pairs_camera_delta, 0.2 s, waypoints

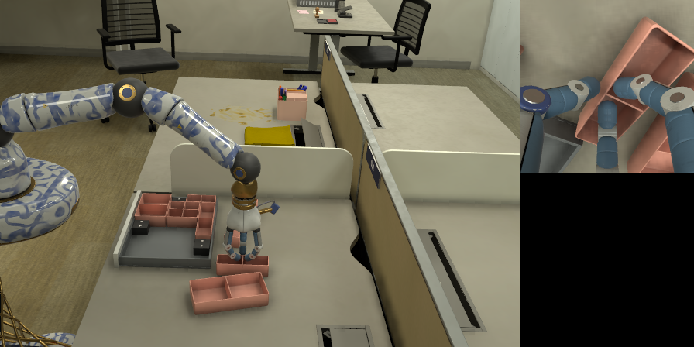R -45 209 1511, -4 89 45, 0 46 -89, 15, tips 0 -16 146, 13 8 146, -13 8 146. Base. Camera 1664, 4 -89 -45

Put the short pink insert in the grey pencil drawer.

position x=+0 y=+6 z=+3 rotation rx=+0.0 ry=+0.0 rz=-0.1 grip=-5 thumb thumb_x=+0 thumb_y=-1 thumb_z=+0 index index_x=+1 index_y=+0 index_z=+0 middle middle_x=+0 middle_y=-1 middle_z=+0 | base forward=+0 left=+0 turn_left=+0.0
